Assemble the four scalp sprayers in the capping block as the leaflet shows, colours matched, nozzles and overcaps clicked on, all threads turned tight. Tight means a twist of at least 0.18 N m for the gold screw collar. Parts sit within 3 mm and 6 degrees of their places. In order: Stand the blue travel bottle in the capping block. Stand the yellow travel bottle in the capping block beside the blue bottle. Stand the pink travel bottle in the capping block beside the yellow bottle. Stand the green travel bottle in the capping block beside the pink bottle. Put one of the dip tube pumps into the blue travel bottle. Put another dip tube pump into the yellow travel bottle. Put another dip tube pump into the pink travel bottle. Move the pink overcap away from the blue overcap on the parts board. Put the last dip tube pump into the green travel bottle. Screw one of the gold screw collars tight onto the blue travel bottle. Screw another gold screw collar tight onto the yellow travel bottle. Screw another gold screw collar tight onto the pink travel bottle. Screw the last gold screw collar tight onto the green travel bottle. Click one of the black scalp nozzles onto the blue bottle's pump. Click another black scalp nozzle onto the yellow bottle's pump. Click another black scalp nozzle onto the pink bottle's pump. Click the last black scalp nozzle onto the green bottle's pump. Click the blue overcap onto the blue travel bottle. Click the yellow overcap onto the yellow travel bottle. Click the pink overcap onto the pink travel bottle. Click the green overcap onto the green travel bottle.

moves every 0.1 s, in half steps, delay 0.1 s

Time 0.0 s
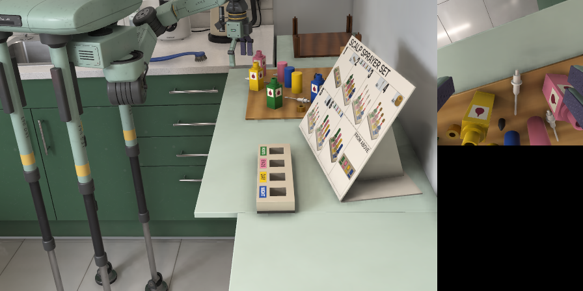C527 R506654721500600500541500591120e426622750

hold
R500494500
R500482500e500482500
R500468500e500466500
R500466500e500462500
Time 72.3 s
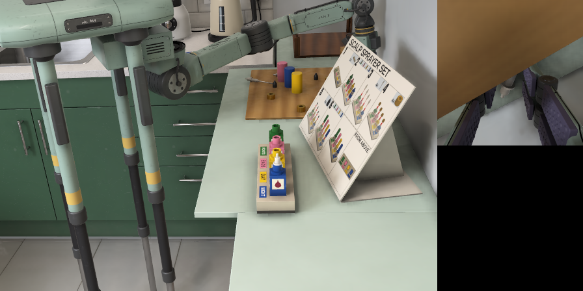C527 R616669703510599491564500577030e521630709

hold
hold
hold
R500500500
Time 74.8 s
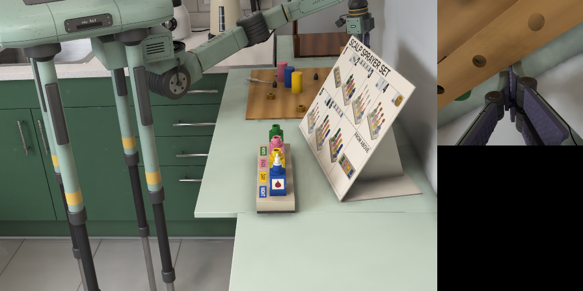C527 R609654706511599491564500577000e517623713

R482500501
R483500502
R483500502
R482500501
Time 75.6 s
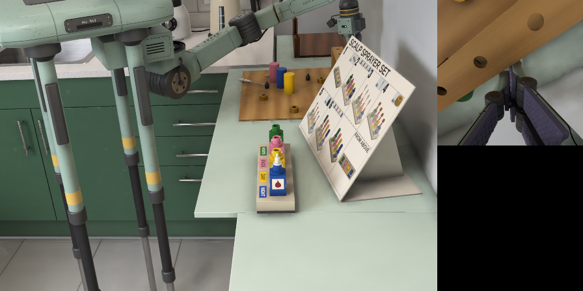C527 R603654706511599491564500576000e512625720

R527500498
R539498495e534486458
R542496495500500500532e534484450
R542492498
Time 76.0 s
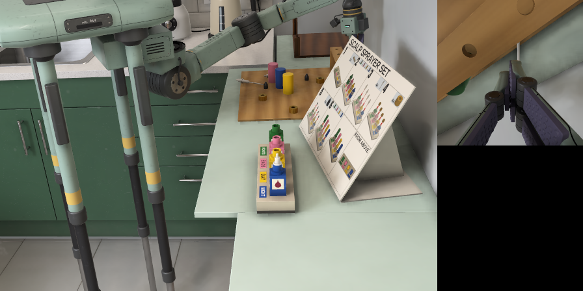C527 R607654706510599490564501576000e515624715

R540492498501500498500
R524496499
hold
hold
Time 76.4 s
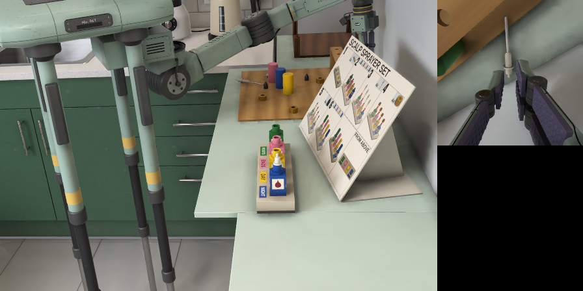C527 R614652705510599490564501576023e522621704

hold
hold
hold
R498512496502486501500
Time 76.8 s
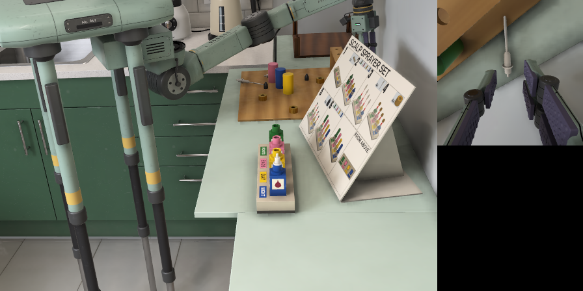C527 R614652705511599491564500576032e522621704

R499524492503472505500
R499538492503470505500
R499542492502476504500
R501548496502486501500
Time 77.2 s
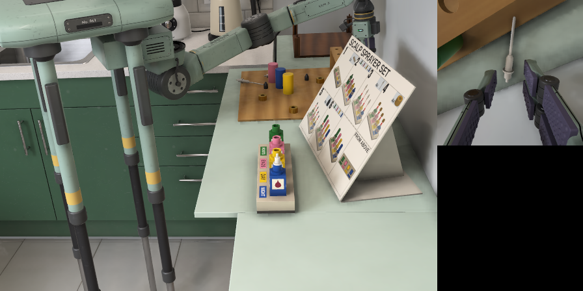C527 R614659704509599495549500587032e522625707

R502550497
R504546498
R504536498e501510506
R503526500e499504504
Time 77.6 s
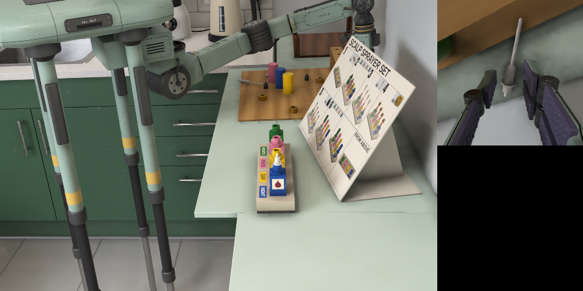C527 R614668703509599495547500588032e521629709

R501518498e502508504
R500510500
R500504500
hold
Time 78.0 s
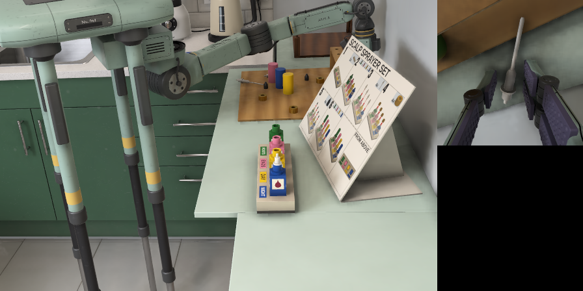C527 R615671703509599495547500588032e521631710

hold
R500500500500500500468
hold
hold
hold
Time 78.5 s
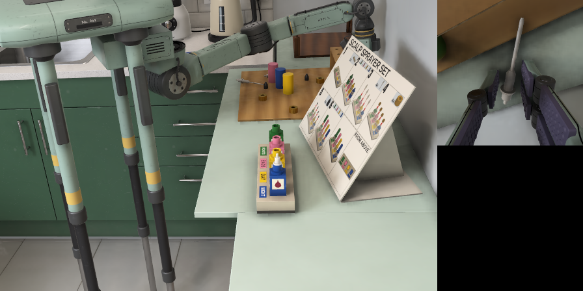C527 R615671703509599495547500588019e521631710

hold
hold
hold
hold
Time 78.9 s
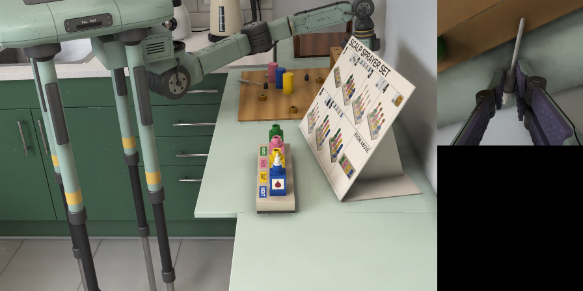C527 R615671703509599495547500588013e521631710

hold
hold
R499488494500504500500
R498476486500510500500
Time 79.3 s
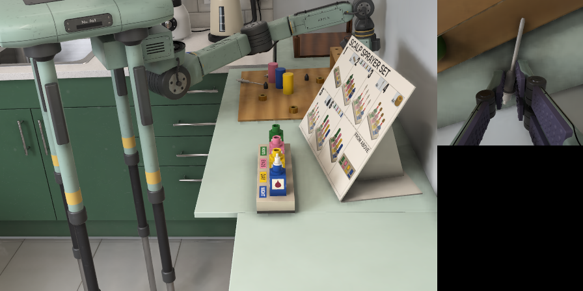C527 R615671703509599495547500588012e521631710

R498478473498522499500
R496490463497532498500
R495498458495538496500
R495500455495538496500
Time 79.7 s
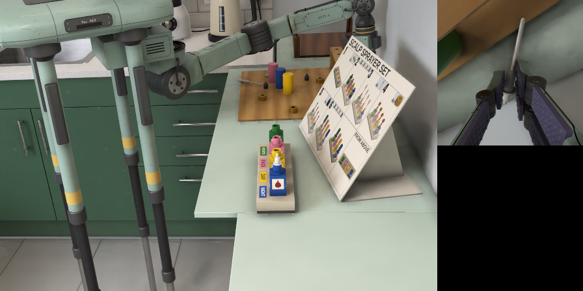C527 R614667696509599492565500576012e521630710

R494498449495534496500e499502502
R495498442497530498500e500500497
R496500441498518499500e503500492
R494502439498508499500
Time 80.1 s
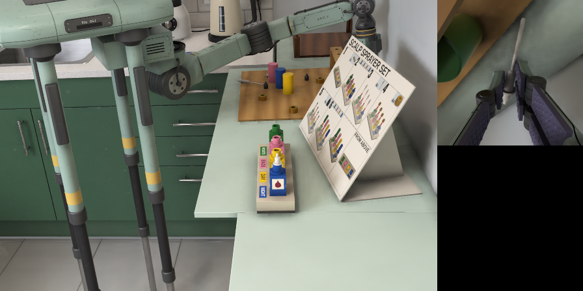C527 R613667684509599488579500561012e522631709

R496502441
R497500446499496502500
R497500459500482503500
R497500478503470502500
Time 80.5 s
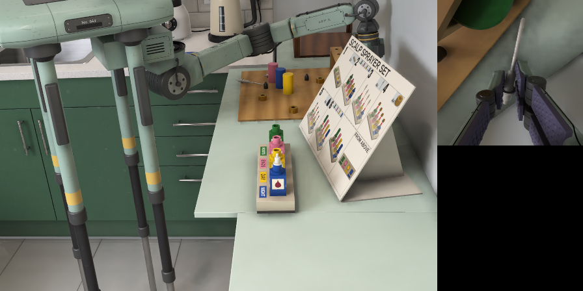C527 R612668673509599488577500564012e523631707

R500500490505464504500
R501500496502466504500
R501502498502478501500
hold
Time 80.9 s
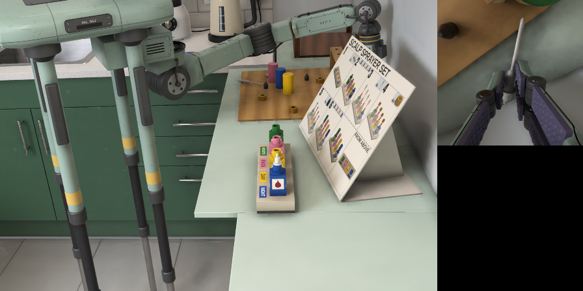C527 R612668672509599492561501579012e524631706

hold
hold
R496500505e495494506
R491500511e494490511
R489500514500500503500e491496511
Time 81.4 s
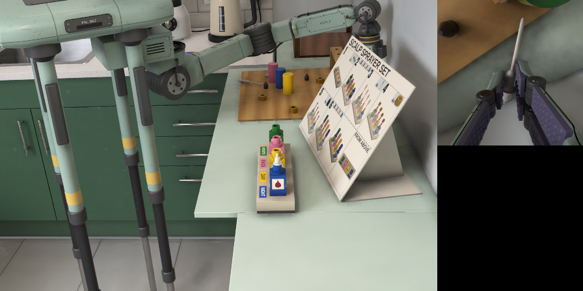C527 R612668672510599493560500580012e524630706

R489502514502500504500
R489502514
R487502513503500502500
R487500513
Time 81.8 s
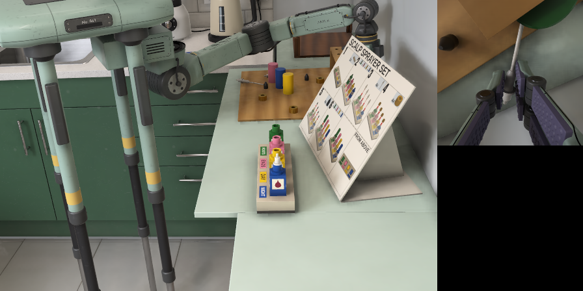C527 R609668676508599494560500580012e522630709

R487500513502500504500
R489500514
R488502511502500504500
R487502513
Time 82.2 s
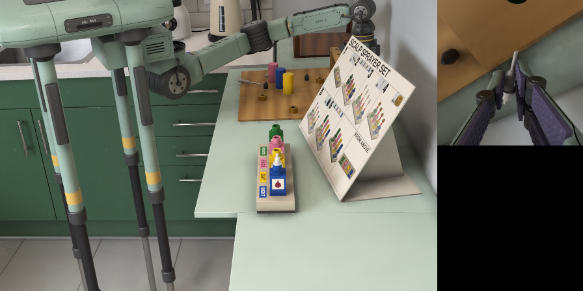C527 R607668678506600495560500580012e521630711

R487502513503500502500
R489500514
R490500513500500503500
R487500513500500503500
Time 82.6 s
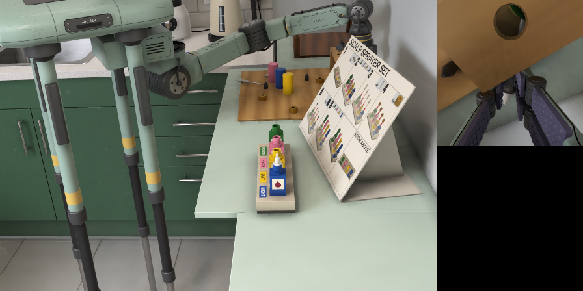C527 R604668681505600497560500580012e519630713

R490502510
R505500494
R522496479497500498500
R532494466497500495500e515492474
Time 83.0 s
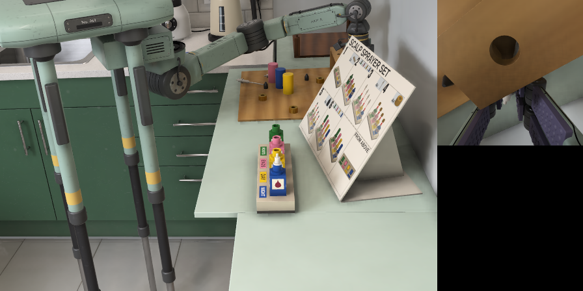C527 R604668681504600496560501580012e520630712

R532496466496500492500
R529496467496500492500
R526496470497500495500
R518496481498500496500
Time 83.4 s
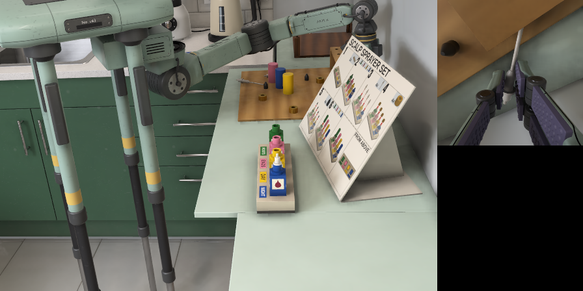C527 R610667674508599494560500580012e523629707

hold
hold
hold
R500472500
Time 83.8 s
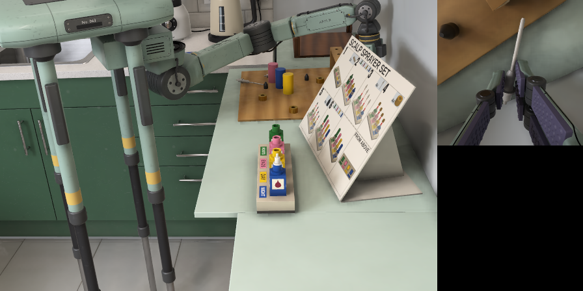C527 R612667673510599493560500580012e523629706

R498442499
R494416498500498500500
R486410499500494500500e499450482
R464422497499482502500e482452506
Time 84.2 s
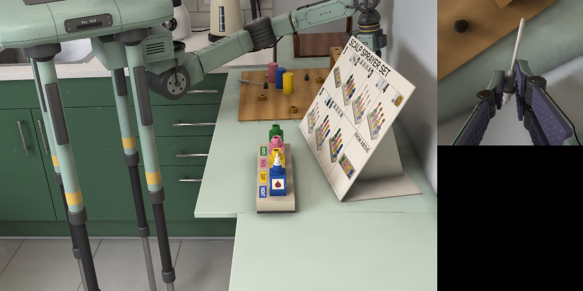C527 R611654673510599493559500581012e523622703

R442438492500470503500
R427464493500464503500
R422488492500462503500
R422504492500460503500e455494554
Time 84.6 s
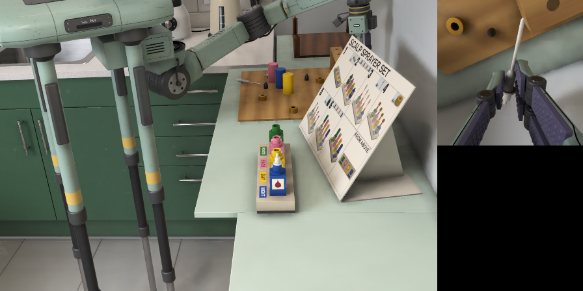C527 R601643671510599495544500590012e518617708

R422506489500462503500
R421506491499460502500
R421508491499460502500
R422512492498460503500e459494536
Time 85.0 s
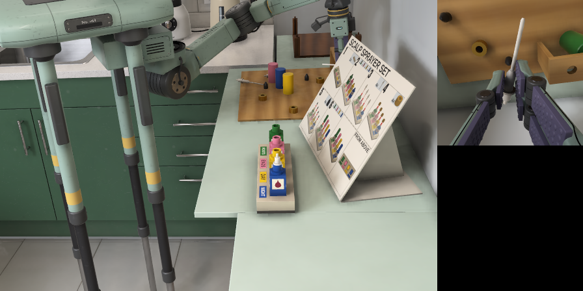C527 R584644669511599499517499599012e509616719

R422514489499462502500e460492532
R422528489499462502500e458498533
R428546491499464502500e462508531
R448568495499472502500e472520529
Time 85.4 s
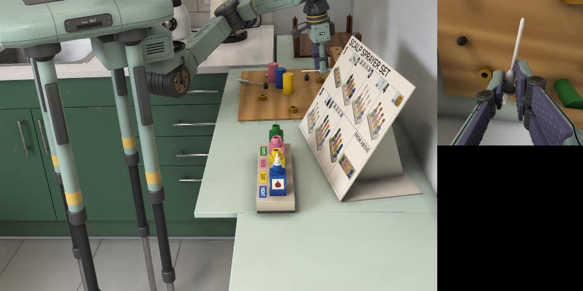C527 R566649667511599502486500599012e498615728

R467578497499482502500e484530523
R484566498e493528515
R494546498
R498532499
